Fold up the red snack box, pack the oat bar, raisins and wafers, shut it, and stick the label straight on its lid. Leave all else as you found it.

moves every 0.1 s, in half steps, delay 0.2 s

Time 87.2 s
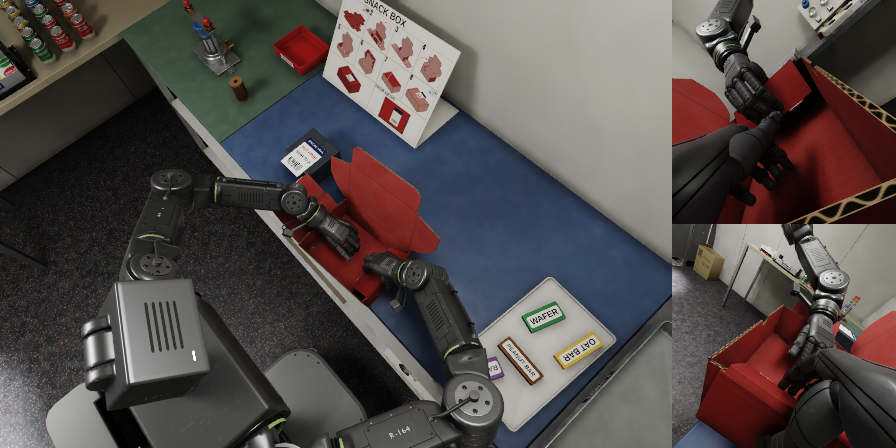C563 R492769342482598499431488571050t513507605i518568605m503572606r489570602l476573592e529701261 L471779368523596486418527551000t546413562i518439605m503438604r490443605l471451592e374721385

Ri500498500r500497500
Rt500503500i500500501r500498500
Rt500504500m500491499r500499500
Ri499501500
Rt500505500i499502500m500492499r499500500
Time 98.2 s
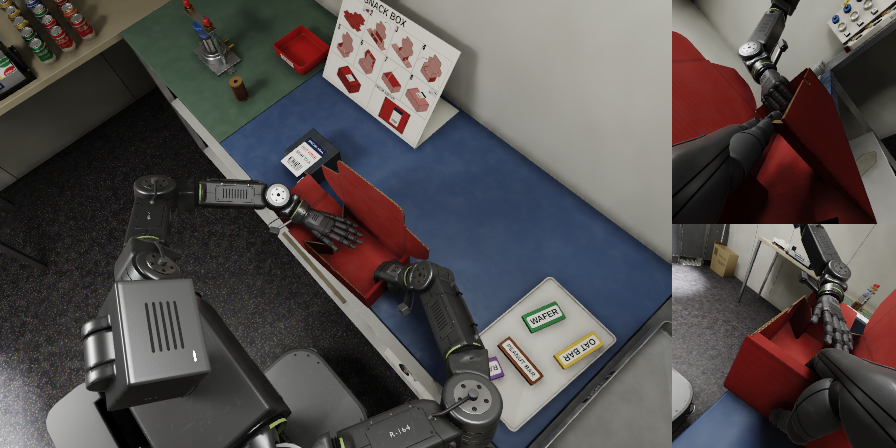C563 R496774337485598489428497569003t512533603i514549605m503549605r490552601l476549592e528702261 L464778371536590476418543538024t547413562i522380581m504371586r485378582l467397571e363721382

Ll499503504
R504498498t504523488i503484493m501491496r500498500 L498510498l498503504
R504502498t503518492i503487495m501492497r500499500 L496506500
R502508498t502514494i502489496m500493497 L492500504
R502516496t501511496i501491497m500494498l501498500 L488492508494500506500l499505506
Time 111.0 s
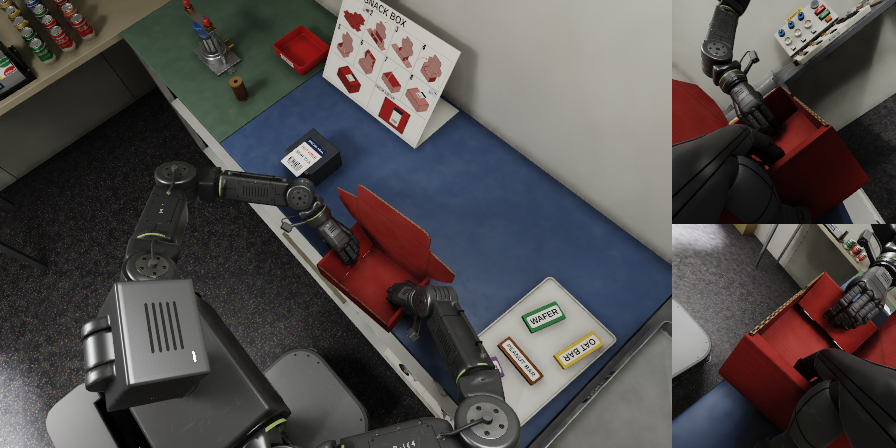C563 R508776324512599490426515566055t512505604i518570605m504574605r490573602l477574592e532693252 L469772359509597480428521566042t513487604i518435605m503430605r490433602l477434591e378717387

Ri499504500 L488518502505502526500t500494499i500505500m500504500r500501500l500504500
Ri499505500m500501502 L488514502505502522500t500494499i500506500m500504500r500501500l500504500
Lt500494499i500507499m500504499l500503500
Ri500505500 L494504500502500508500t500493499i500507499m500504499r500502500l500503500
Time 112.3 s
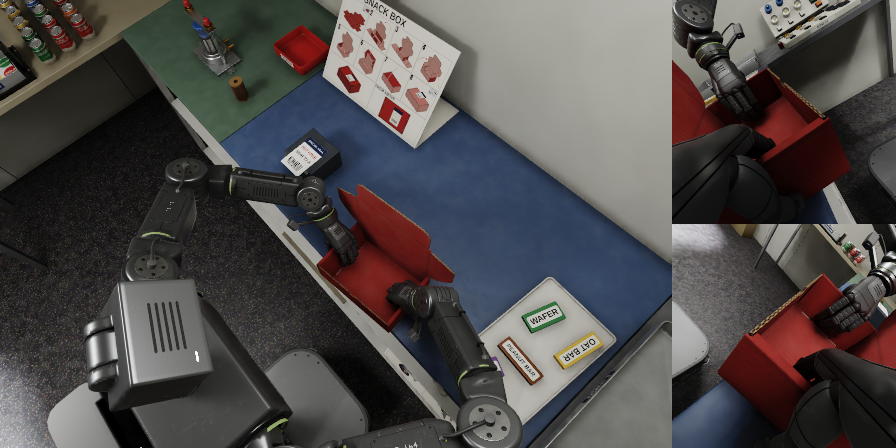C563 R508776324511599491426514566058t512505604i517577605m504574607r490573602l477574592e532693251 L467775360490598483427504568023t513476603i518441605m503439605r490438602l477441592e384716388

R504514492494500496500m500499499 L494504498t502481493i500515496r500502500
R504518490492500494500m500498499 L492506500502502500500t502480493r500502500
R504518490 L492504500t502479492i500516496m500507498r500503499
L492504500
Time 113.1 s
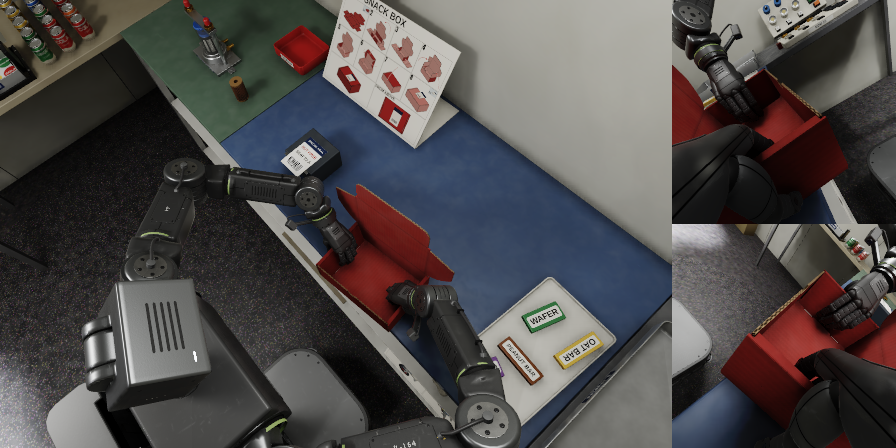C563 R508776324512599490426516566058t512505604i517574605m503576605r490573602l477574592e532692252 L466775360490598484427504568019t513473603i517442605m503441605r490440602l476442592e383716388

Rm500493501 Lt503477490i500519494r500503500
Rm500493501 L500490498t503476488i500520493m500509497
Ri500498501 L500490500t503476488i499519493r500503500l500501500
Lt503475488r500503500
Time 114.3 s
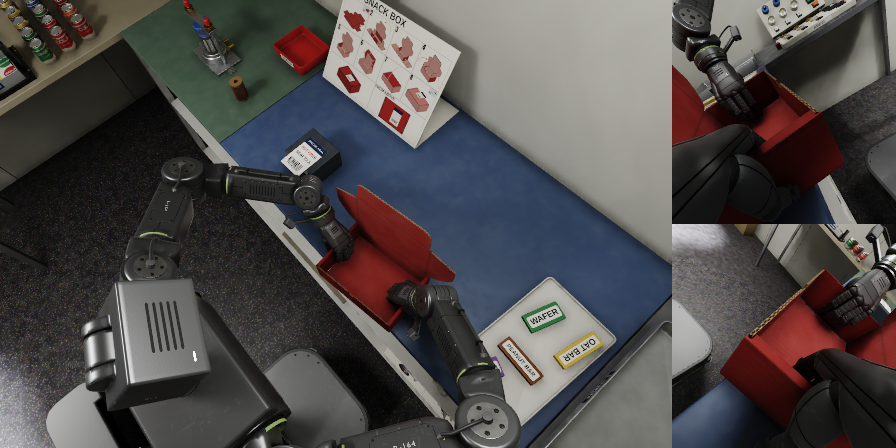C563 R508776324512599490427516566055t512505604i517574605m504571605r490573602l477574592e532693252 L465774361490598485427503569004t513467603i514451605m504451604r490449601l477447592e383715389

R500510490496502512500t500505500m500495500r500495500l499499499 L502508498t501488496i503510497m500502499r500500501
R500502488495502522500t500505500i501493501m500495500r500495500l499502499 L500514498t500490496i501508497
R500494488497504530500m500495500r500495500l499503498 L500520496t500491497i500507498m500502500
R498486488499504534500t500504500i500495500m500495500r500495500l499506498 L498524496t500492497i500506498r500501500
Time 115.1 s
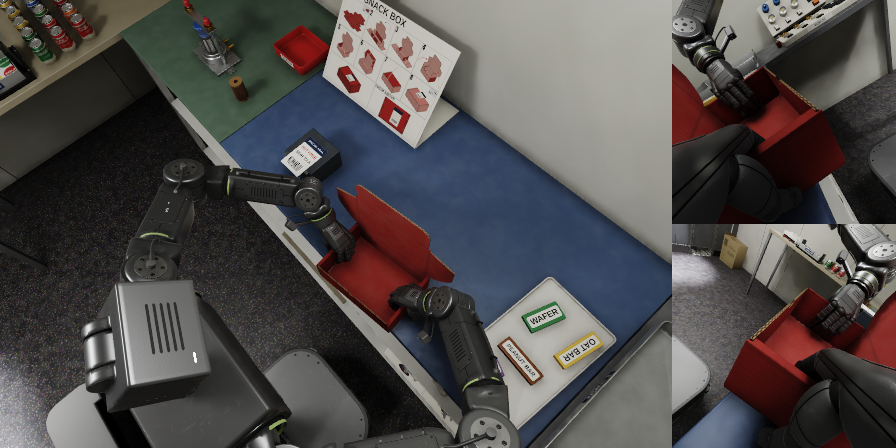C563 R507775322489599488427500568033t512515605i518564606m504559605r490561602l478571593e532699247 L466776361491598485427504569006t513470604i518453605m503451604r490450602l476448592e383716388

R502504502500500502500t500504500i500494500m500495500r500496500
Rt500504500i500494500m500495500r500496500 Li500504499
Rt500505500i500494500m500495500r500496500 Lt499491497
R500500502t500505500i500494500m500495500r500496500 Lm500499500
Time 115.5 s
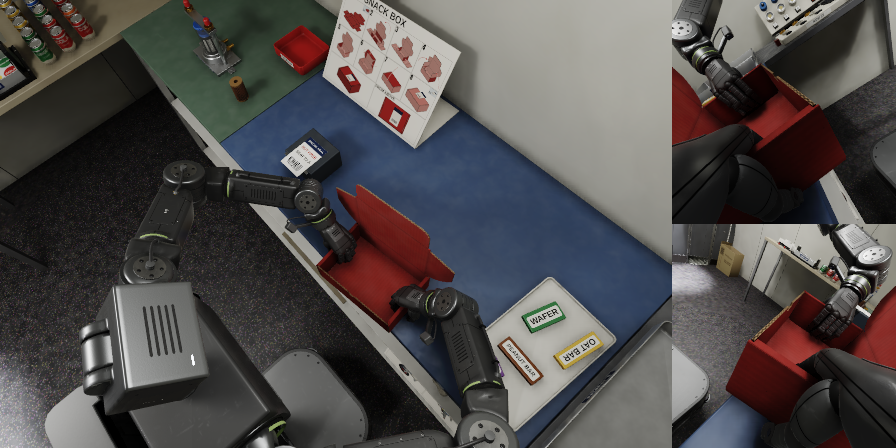C563 R507775322486598488427498568022t513520605i518556606m504553605r490556602l477573592e532701247 L466777361493599487428504569006t514471604i517454605m503452604r490450602l475448592e383717388

Rt500504500i500494500m500500499r500496500
Rt500504500i500494500m500500499r500496500
Rt500504500i500496500r500496500
Rt500505500i500499499r500496500
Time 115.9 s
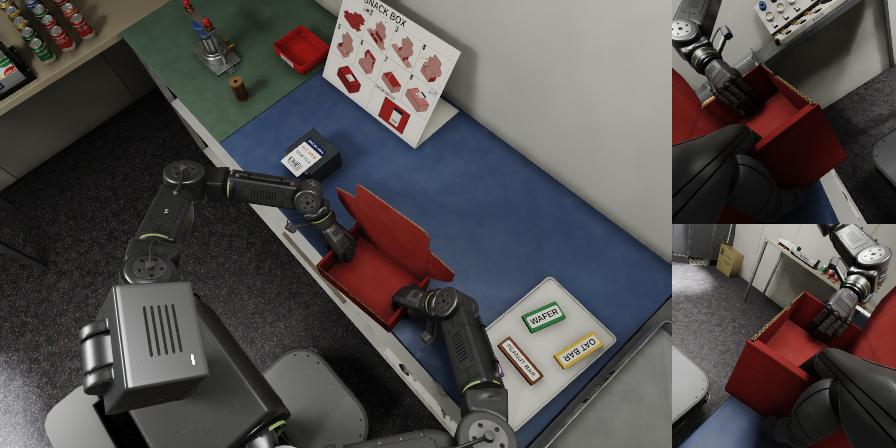C563 R506775322485598488427498568012t513525605i518550606m504550605r490551602l477574592e531701247 L466777361493599488428504569006t514471604i518454605m503452604r490450602l475448592e383717388

R504502500t500505500r499500500
R506502498t500505500
Rt500503499i500495499r500498499
Rt500506497i499491498m500498499l500501500
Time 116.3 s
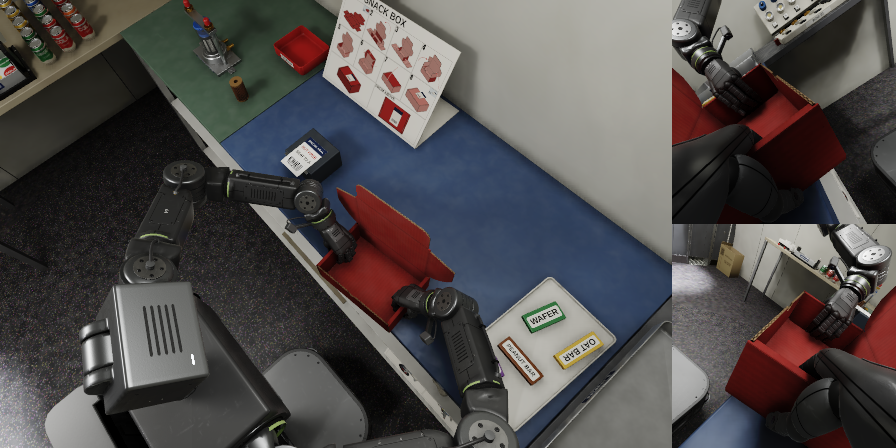C563 R507775322485598488427498568008t513530605i518550606m504551605r489550602l477574592e532701247 L466777361493599488428504569006t514471604i518454605m503451604r490450602l475448592e383717388

Rt501506497i499490497m500497499
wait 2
Rt501508498i500490497m500497499 L492528498t499490497i499505498
R504500500t501514495i500488495m500496498r501496499 L492524498t500484494i499508497m500502499r500501500
R504498500i499487495m500495498 L492514498t500483494
R504496502t501514494i499486495r500496498 L494504496492498508500r500501500
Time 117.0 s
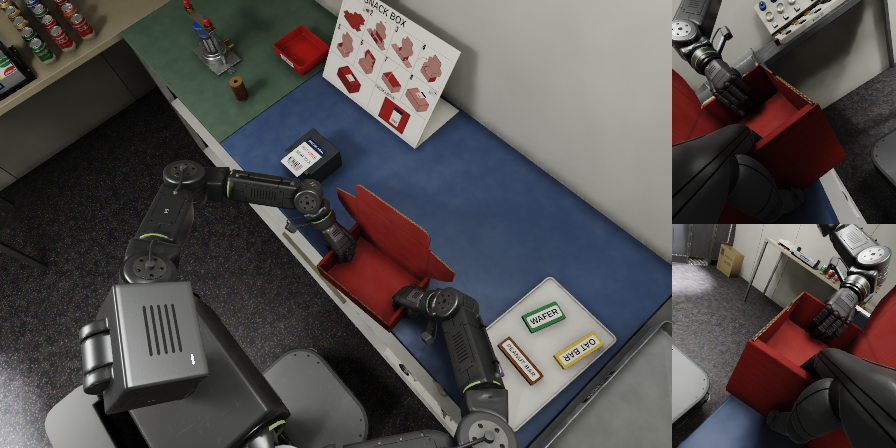C563 R507775322485598488427497568006t513531604i518549606m503550605r489550602l477575592e532702247 L466777361493599488428504569006t514471604i518454605m503451604r490450602l475448592e383717388

R504494500500498500500 L496490496r500501500
R506490502t502515494i499487495 L500478500
R518482511500504500500e500490508 L522468517494502504500i500511496m500503499r500502499
R533476523500510500500e499488518 L545464535496508502500
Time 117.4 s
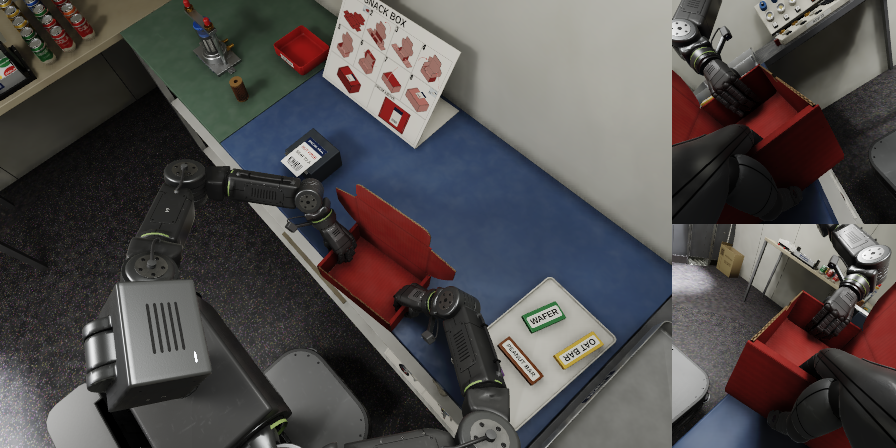C563 R508775322485598488427498568005t513531604i519548606m503549605r489549602l477575592e532701247 L466777361492599487427503569005t514469604i517452606m503451604r490451602l476448592e383717388

R549482533500516500500e497492526 L570472556498514502500
R559494540500520500500 L584488566498518500500
R551512533500518500500 L574506556498516500500t500484494r500500501
R535526523500512498500 L551522539
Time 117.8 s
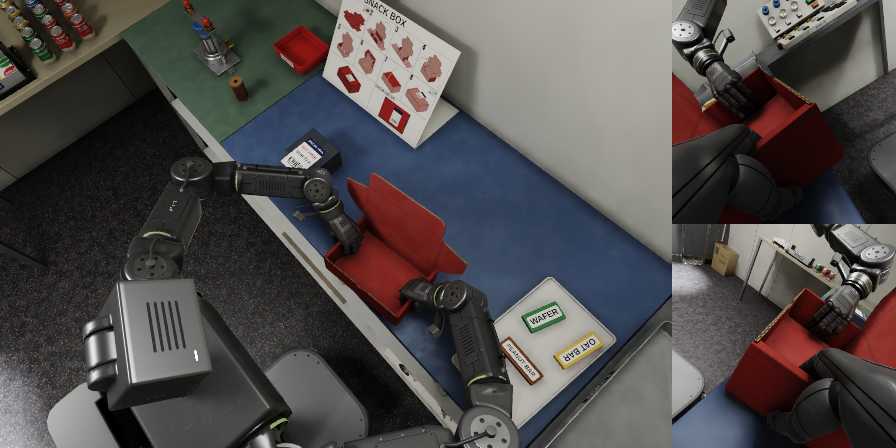C563 R512772325485598488430497571005t513531604i519548606m503549605r489549602l477575592e532700249 L472772365489598485430503571005t515469604i518452606m503452604r490452601l476448592e390716388

R518528511 L525524519500506498500r500501500
R506520504 L508518508r500502499
R500514500 L500510502
R502512498500502500500 L500506500
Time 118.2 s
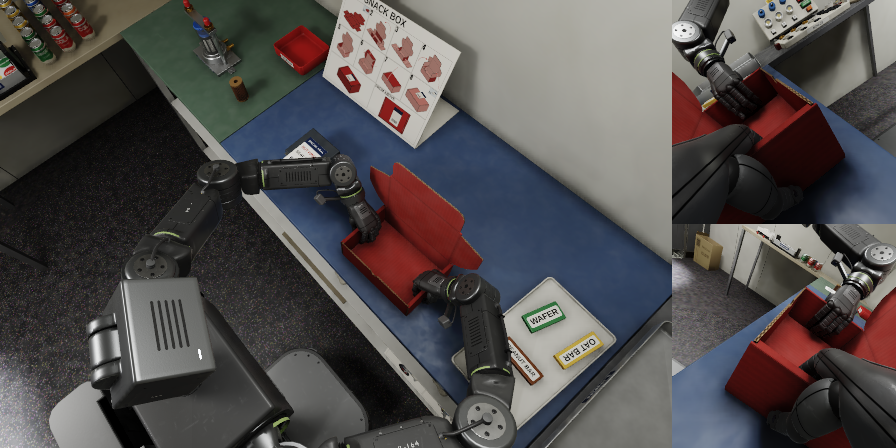C563 R519774331484598489435498576005t513531604i519548606m503549605r489549602l477575592e531702253 L482774373487598485436503577005t515470604i518453606m503452604r490452602l476448592e403718386

R502510498
hold
hold
hold
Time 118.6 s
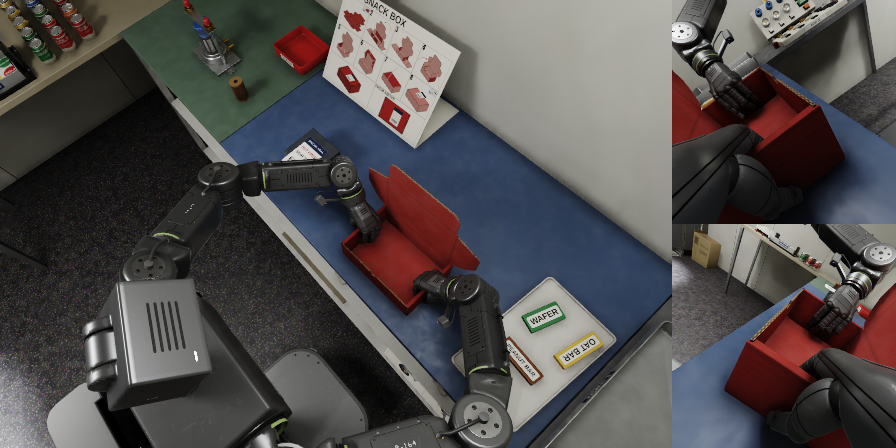C563 R519775331484598490436497577005t513531604i519547606m503549604r489549602l477575592e530703253 L483776374489598487437503577005t514470604i518453606m503452604r490453602l477448592e404719385

R500500498500500500500
hold
hold
hold
R498498498
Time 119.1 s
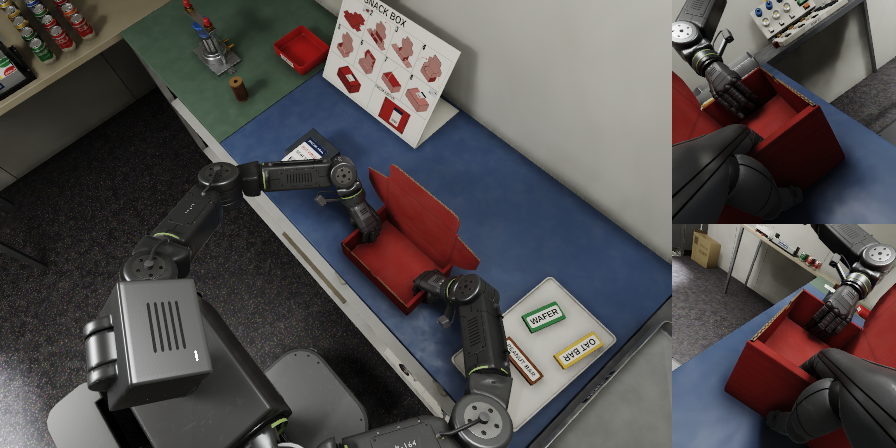C563 R519775331484598490436497576005t513531604i519547606m503549604r489549602l477575592e530703253 L483776374489598487437503577005t514470604i518453606m503452604r490453602l477448592e404719385

Rt501516494r501498500
hold
hold
hold
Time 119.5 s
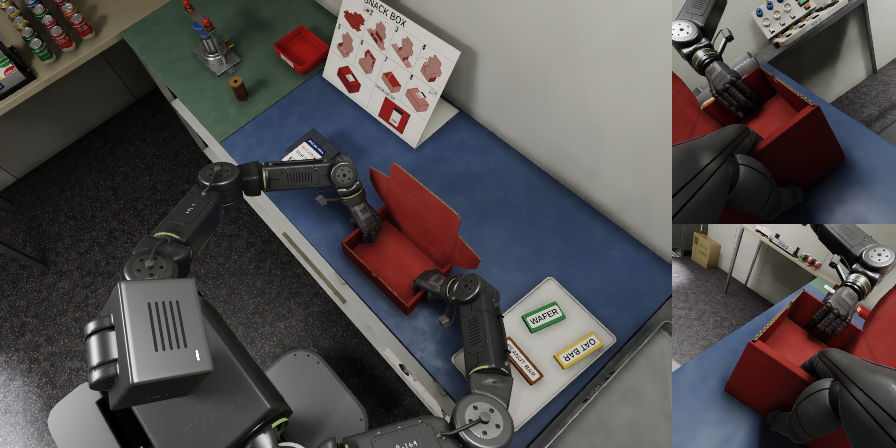C563 R519775331484598490436497577005t513531604i519547606m503549604r490549602l477575592e530703253 L483776374489598486436503577005t514470604i518453606m503452604r490453602l477448592e404719385

R498498498
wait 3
Rt501510496i499493497m500498499 Lt500490496i499507497m500502499r500501500
Rt500502500i500499500m500499500r500499500 Lt500498500i500501500m500501500r500501500
Rt500499500i500501500m500501500r500501500l500501500 Lt500501500i500499500m500499500r500499500l500499500
Rt500499500i500501500m500502500r500502500l500502499 Lt500501500i500498500m500498500r500498500l500498500
Rt500498500i500502500m500502500r500503500l500503499 Lt500501500i500498500m500497500r500497500l500497500
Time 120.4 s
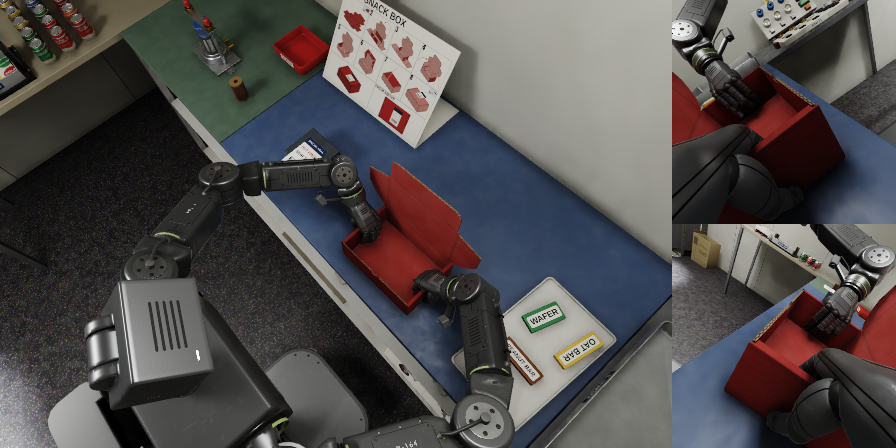C563 R519774331484598490436497577006t513530604i518548606m503549605r490549602l477575592e530702253 L483776374488598486436504577006t514471604i518452606m503452604r489453602l477448592e404719385

Rt500498500i500502500m500503500r500503500 Lt500502500i500497500m500497500r500497500l500497500
Rt500493500i500510499m500507500r500507500l500506497 Lt500507500i500491500m500492501r500492500l500493500
Rt500488500i500513499m500513500r500511500l500509496 Lt499512500i500487500m500487501r500489500l500489500
Rt500483500i499516499m500516500r500515500l500509496 Lt499512500i500487500m500487501l501490500
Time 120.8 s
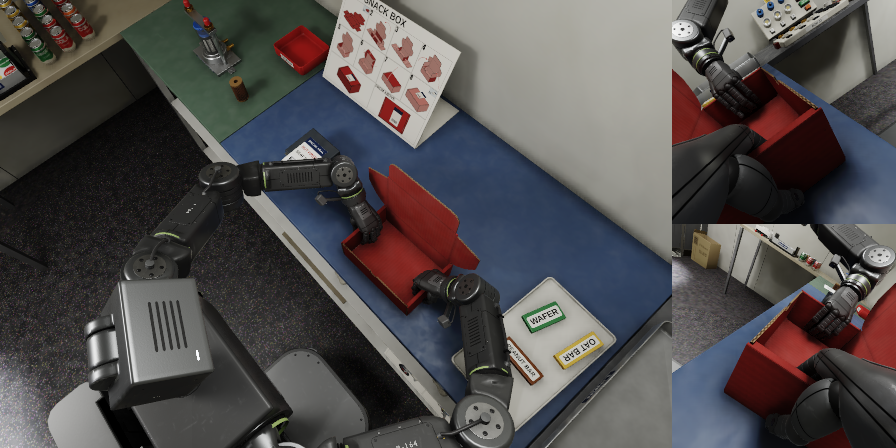C563 R519775331484598490436497577011t512528605i519551606m503552605r490552602l477577591e530702253 L483776374488598486436504577011t514473605i518450606m503449604r489450602l477445592e404719385

Rt500486500i499513500m500513500r500513500l499508496 Lm500492500r500491500l500493500
Ri499507500m500507500 Lr500494500l500497500
Ri500503500l500502499
hold
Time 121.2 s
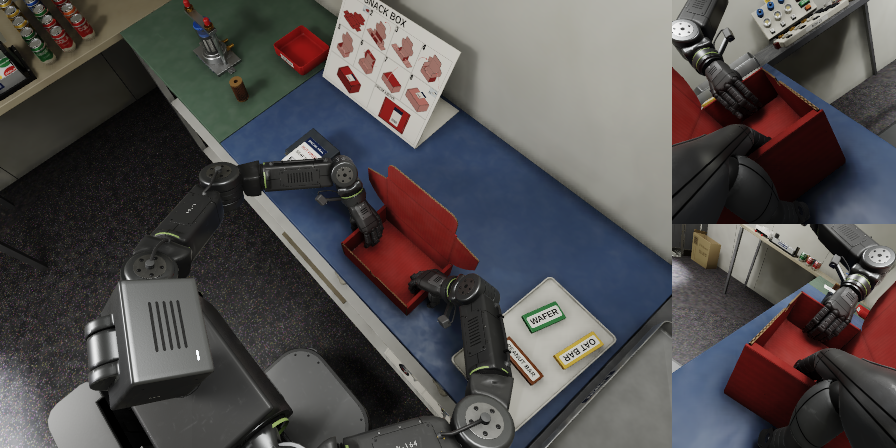C563 R519775331484598490436497577044t512512605i518568605m503568605r490568603l477586587e530702253 L483776374488598486436504577037t513485605i518435606m503435605r489438602l477433592e404719385

Rr499500500
Rl500499501
Rl500498501
R498494498l500497502 L498492498
R500484498l500497502 L498474498
R500464496l500497502 L498452498
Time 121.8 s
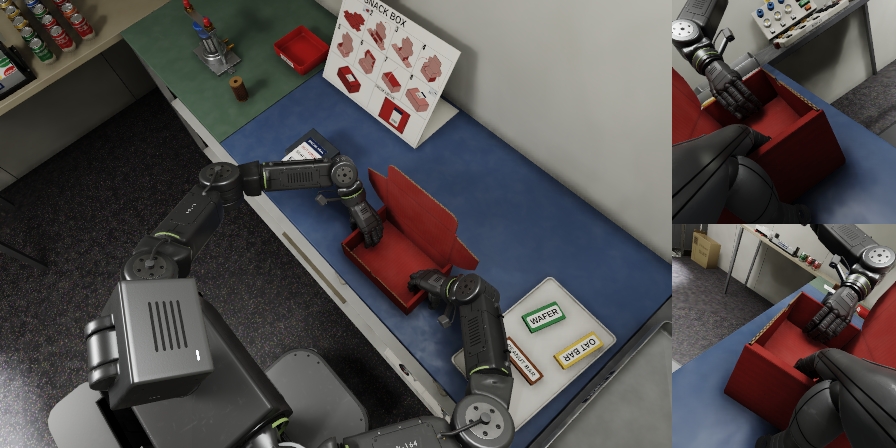C563 R519775331484598490436497577050t512508605i518571605m503571605r489571602l476586587e530702253 L483776374488598486436504577039t513486605i518434606m503434605r489434602l477432592e404719385

R500440496500502498500l500497502 L498430498500498500500
R496424494502504496500l500497502 L492410496504494496500
R492420492504508492500l500496502e511448468 L480394491510484490500
R488424486508510490500l500497501e511444462 L470394487514474484500
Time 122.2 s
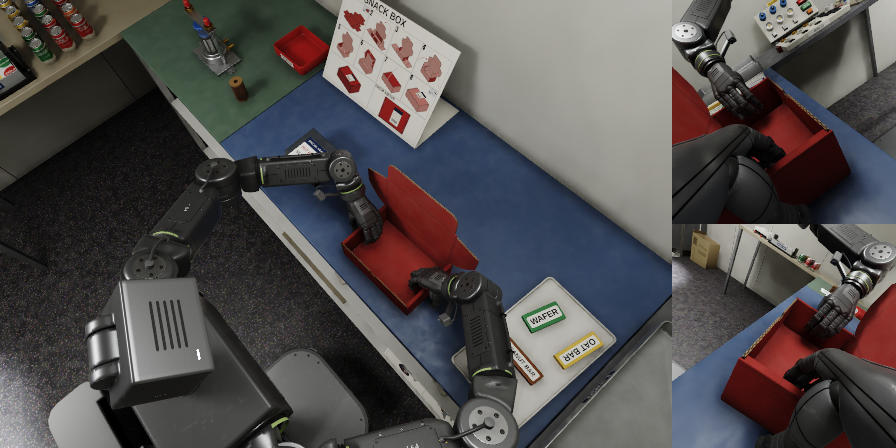C563 R519768331484598490436498577050t512508605i518571605m503571605r489571602l476582589e531700251 L483768374488598486436504577039t513486605i518434606m503434605r489434602l477432592e403716387

R487430482508514488500l501497501 L466410487512466484500e417454522
R489438476508518486500l501497501 L466434487508460486500
R493450474508520486500l500496501 L468456489504456488500
R497464470506522488500l500496501 L472474491502454490500
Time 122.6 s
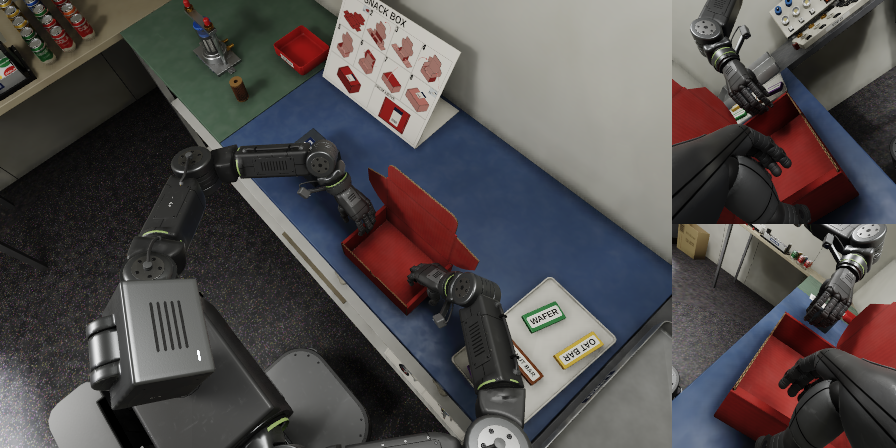C563 R518756329490599495441498581050t512508605i518571605m503571605r489571602l477578591e533691245 L479752373498600492425503566039t513486605i518434606m503434605r489434602l477432592e392710391

R501474468506522490500 L472480493500454492500
R505482468504522490500l500499500 L472484493500454492500
R507488466502522490500l500499500 L472484493500454492500
R507490466502524490500 L472484493500454492500
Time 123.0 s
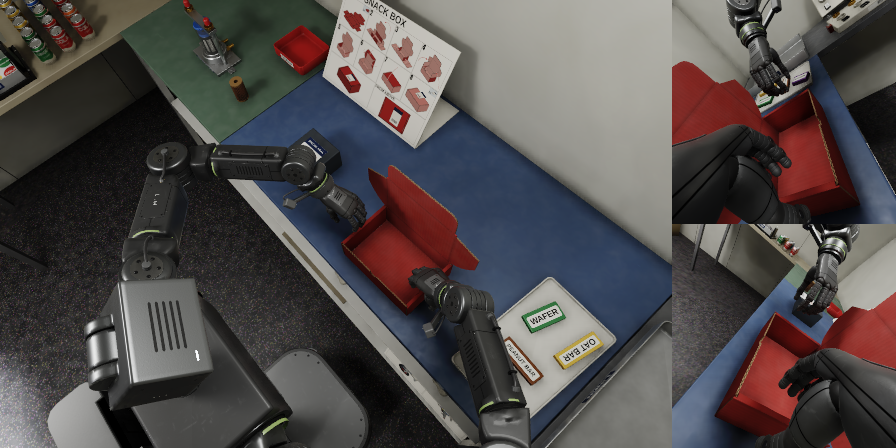C563 R518750324496600499452499588050t512508605i518571605m503571605r489571602l477574592e533683236 L474747372505600495411507545039t513486605i518434606m503434605r489434602l477432592e380705391

R507492466502524490500 L474484493500454492500
R507492466502524490500 L474484493500454492500
R507494466502522490500e493492464 L474484493500454492500
R507494466502522490500e493502458 L474484493500454492500
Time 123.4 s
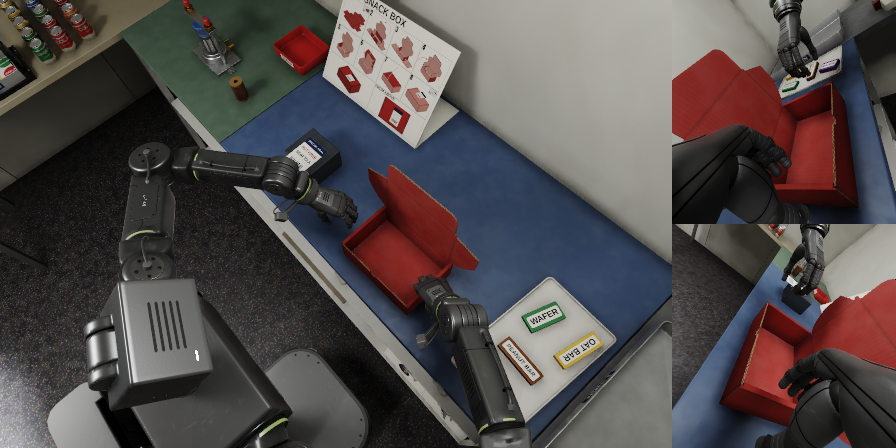C563 R520749319502600501464500593050t512508605i518571605m503571605r489571602l477573592e532678229 L470745371510599497403511520039t513486605i518434606m503434605r489434602l477432592e371703390

R507494466500522490500e493506460 L474484493502454492500
R507494470500522490500 L478486493502460492500
R505496476500516492500 L482488495500468494500
R502496484502512494500 L488492498500478494500
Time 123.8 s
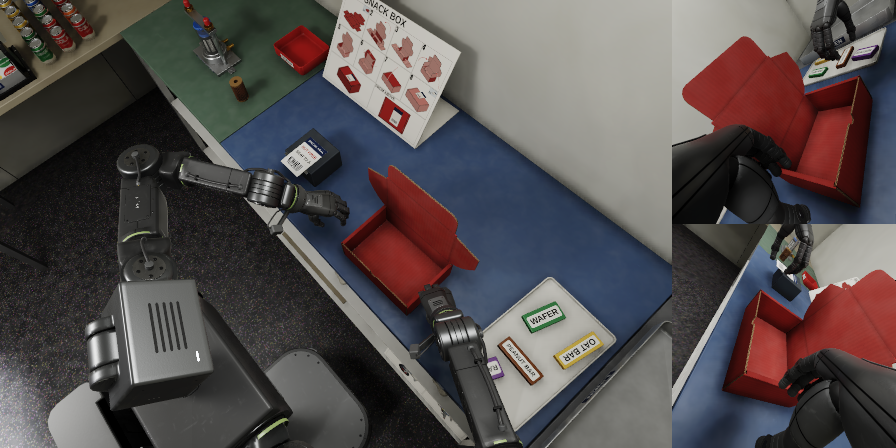C563 R521748314508600501476501597050t512508605i518571605m503571605r489571602l477573592e531677222 L466742370515599501401515494039t513486605i518434606m503434605r489434602l477432592e365702389

hold
R500498496
R500500498500500500500
hold
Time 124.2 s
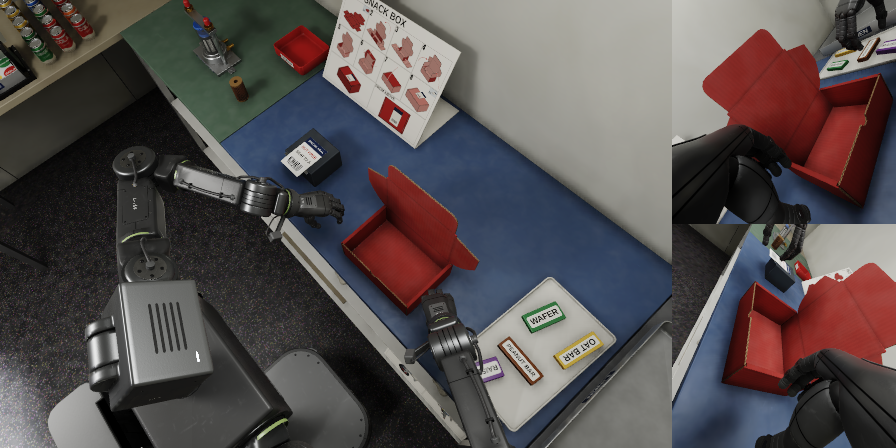C563 R522747311511599501483501599050t512508605i518571605m503571605r489571602l477573592e530678219 L465741370518598503403518482039t513486605i518434606m503434605r489434602l477432592e362702388

hold
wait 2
R498498498
R496498496 L496498500
hold
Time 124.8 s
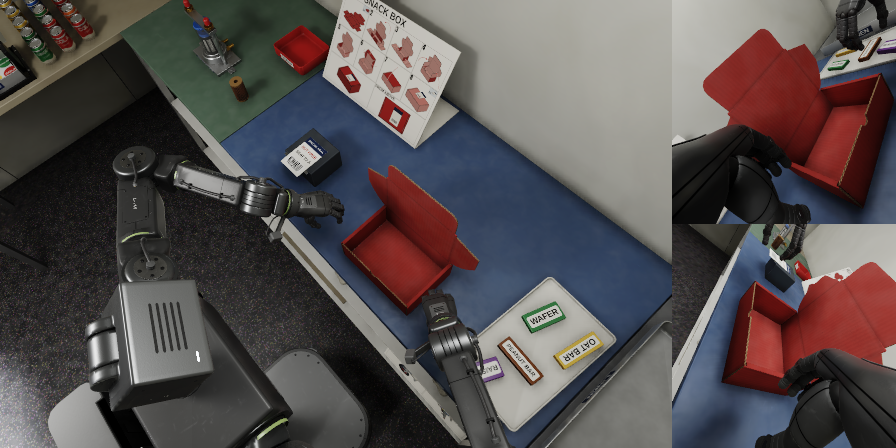C563 R522748311511599501483501598050t512508605i518571605m503571605r489571602l477573592e530678219 L465741370518598503403518482039t513486605i518434606m503434605r489434602l477432592e362702388

hold
R496498498
L498500498
hold
hold
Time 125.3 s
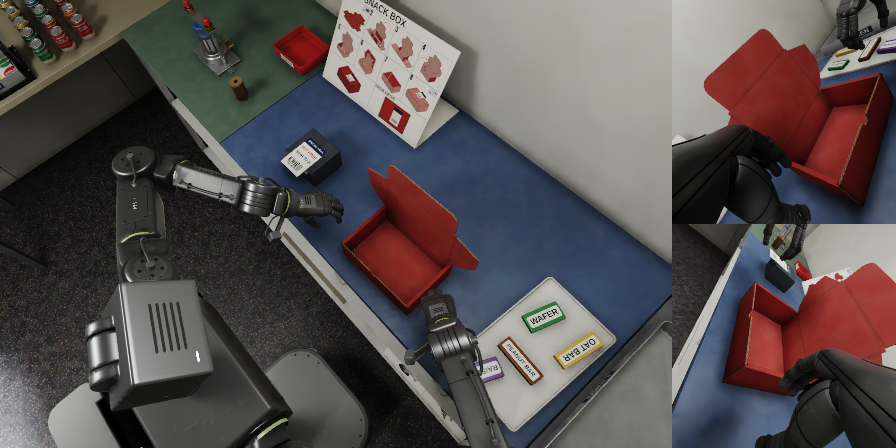C563 R522747311511599501483501598050t512508605i518571605m503571605r489571602l477573592e530678218 L464741370518598503403518482039t513486605i518434606m503434605r489434602l477432592e362702388

B500496506
B498487520
B497476537
B497467551
B497460561
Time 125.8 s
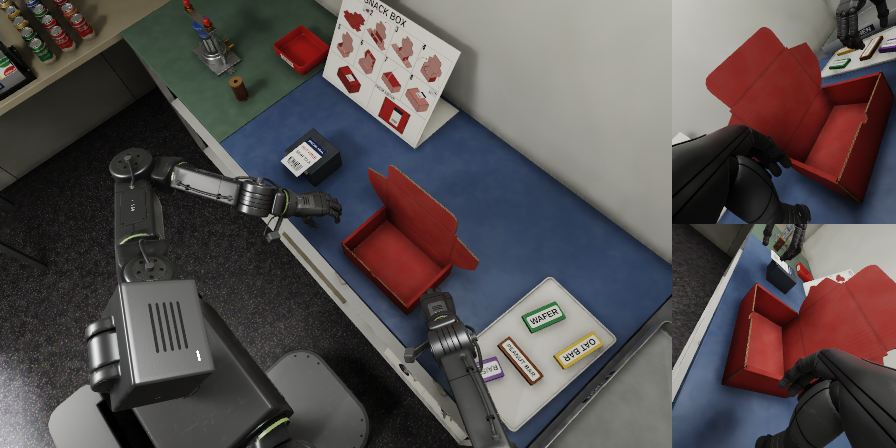C563 R522747313511599501480501598050t512508605i518571605m503571605r489571602l477573592e533678219 L462742370518598504404518479039t513486605i518434606m503434605r489434602l477432592e360702385

B496457565
B496458564
B497463558
B498470546
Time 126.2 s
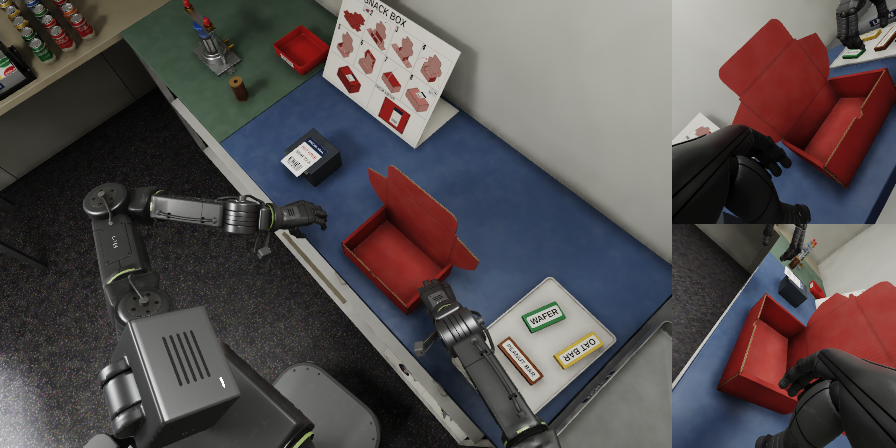C563 R522747317511599504463501593050t512508605i518571605m503571605r489571602l477573592e549678228 L454741364517598507409518463039t513486605i518434606m503434605r489434602l477432592e350702362

B498480531
B499492514
hold
hold
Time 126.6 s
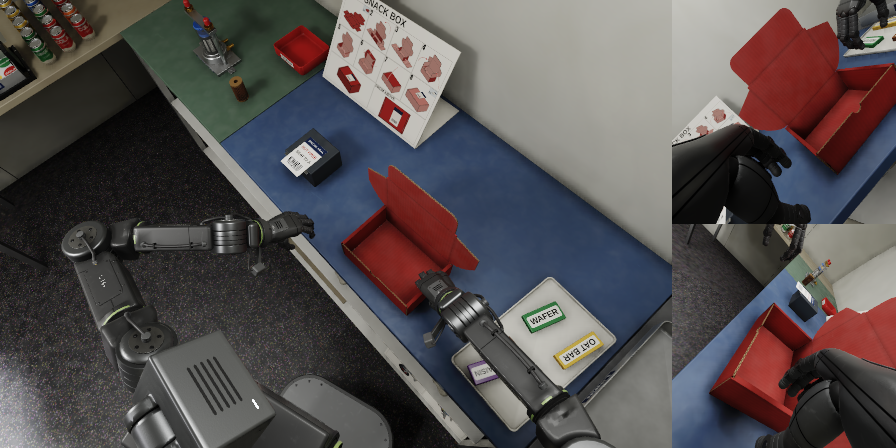C563 R522748322510599505450500587050t512508605i518571605m503571605r489571602l477573592e561678239 L448741359515598509415518450039t513486605i518434606m503434605r489434602l477432592e345702341

hold
hold
hold
R514500492502498500500t500495500i500505500m500505500r500506500l500505499
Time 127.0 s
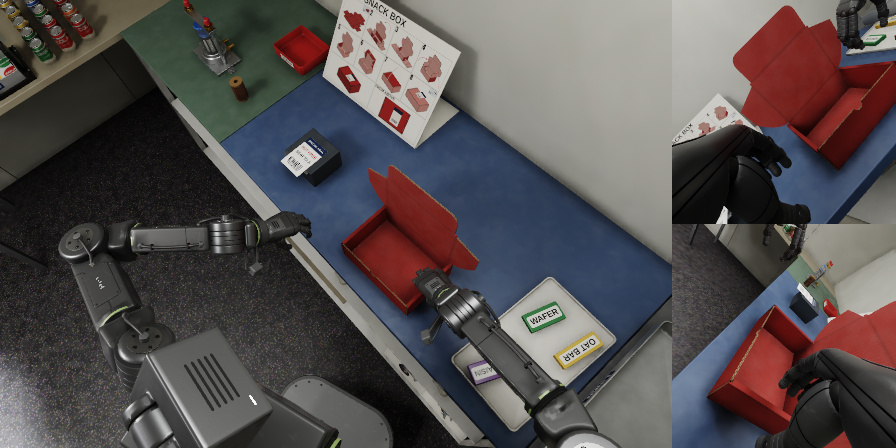C563 R521747323510599505450501587050t512508605i518571605m503571605r489571602l477573592e561678239 L446741359516598509415518450039t513486605i518434606m503434605r489434602l477432592e345702341

R530502487502496498500t500490500i500510500m500510500r500510500l500509498
R563506476502492498500e505526450
R593510465502490498500e506534428
R617510455502490498500
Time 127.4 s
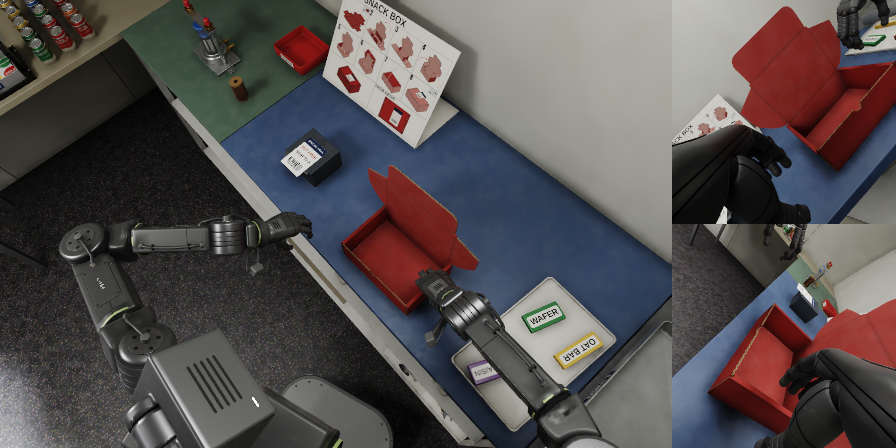C563 R523748322510599506449500586060t512503605i518576605m503576605r489576603l477578591e561678237 L447741359516598509415518450039t513486605i518434606m503434605r489434602l477432592e345702341

R629508452502494498500
R633506454502498498500
R635504456502502498500
R635502456500504498500
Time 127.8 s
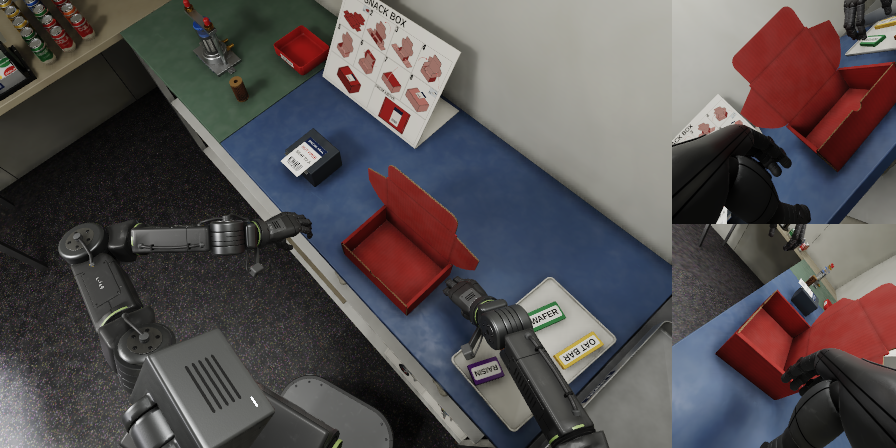C563 R541749316511599507445500584070t512498605i518580605m503580605r489581603l477580590e562684225 L447741359516598509415518450039t513486605i518434606m503434605r489434602l477432592e345701341

R635502456500504498500
R635502454500504498500
R635502456500504498500
R635504456500506498500e502502512 Le502500502
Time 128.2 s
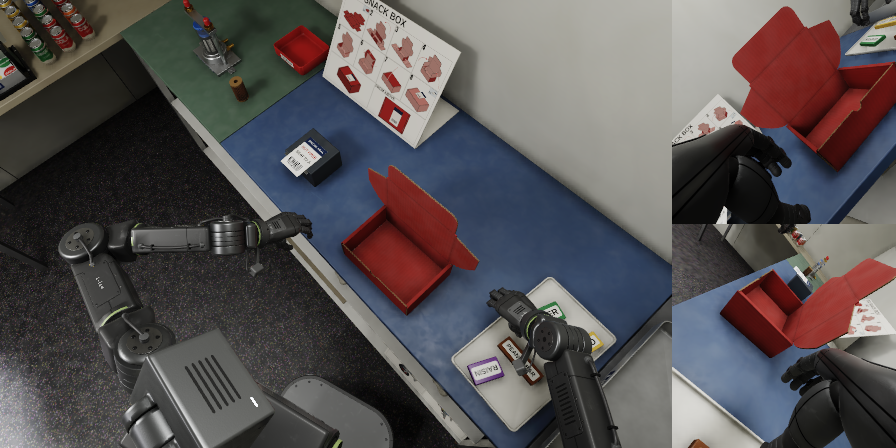C563 R563750309511599508446499584070t512498605i518581605m503580605r489581603l477580590e561687217 L447741359516598509415518450039t513486605i518434606m503434605r489434602l477432592e345701341

R631512458
R617532461500504498500
R601554467500504498500
R581574474
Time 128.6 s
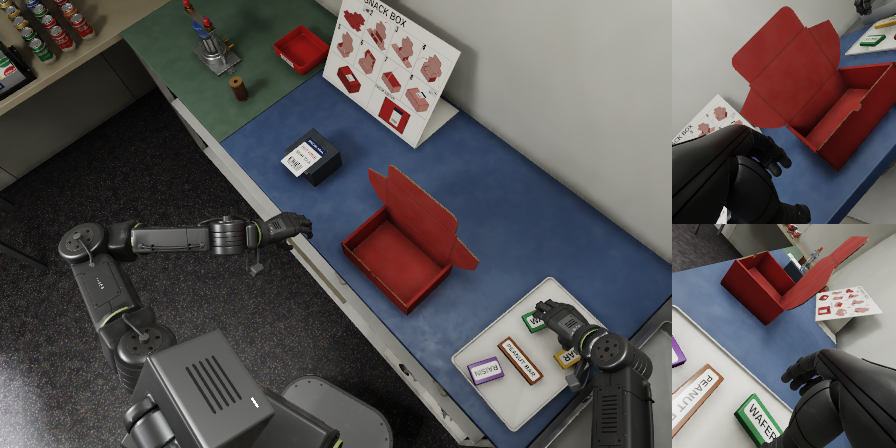C563 R586751302511599507449499586070t512498605i518581605m503580605r489581603l477580590e561688218 L447741359515598509415518450039t513486605i518434606m503434605r489434602l477432592e345701341

R563584480
R544574485
R528556491498502498500
R514532494
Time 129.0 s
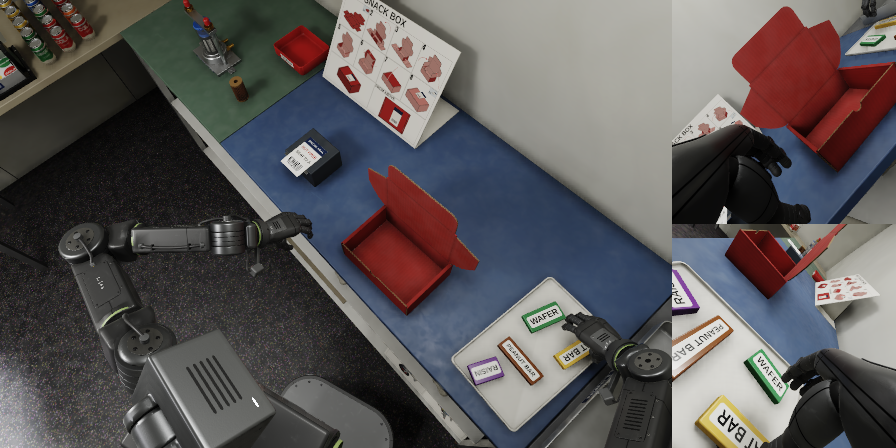C563 R601761298511599508450499587070t512498605i518581605m503581605r489581603l477580590e562693226 L447741359515598509415518450039t513486605i518434606m503434605r489434602l477432592e345701341

hold
hold
hold
hold
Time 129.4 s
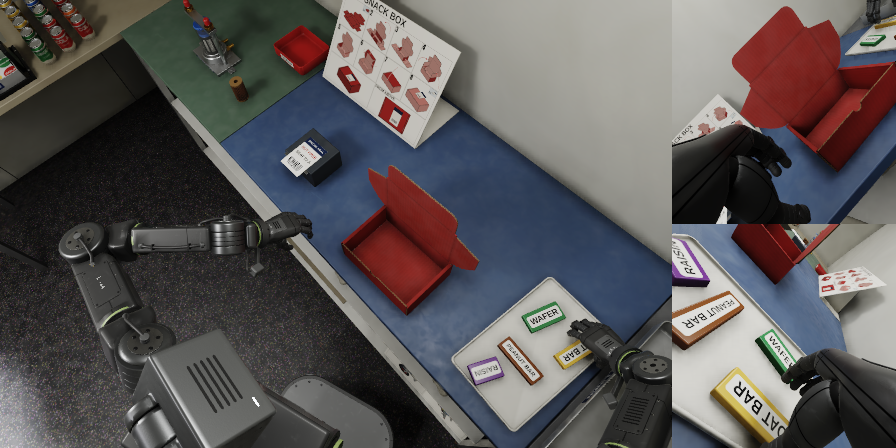C563 R605769296511599507451500587070t512498605i518581605m503581605r489581603l477580590e562697231 L447741359515598509415518450039t513486605i518434606m503434605r489434602l477432592e345701341

hold
hold
R496496502
hold
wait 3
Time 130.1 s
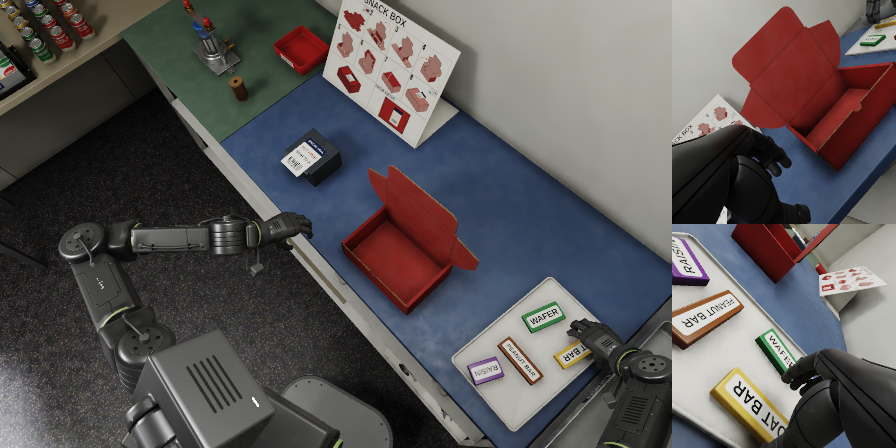C563 R605769297512599507451500587070t512498605i518581605m503581605r489581603l477580590e562697231 L447741359515598509415518450039t513486605i518434606m503434605r489434602l477432592e345701341

R492508498502502500500t500504500i500495500m500494500r500496500l500495502
R488520500502504498500
R486530506t500504500i500495500m500495500r500496500l500495501e496522496
R486536512500504500500t500504500i500495500m500495500r500496500l500495500
R488532512500502500500t500504500i500495500m500495500r500496500l500496500
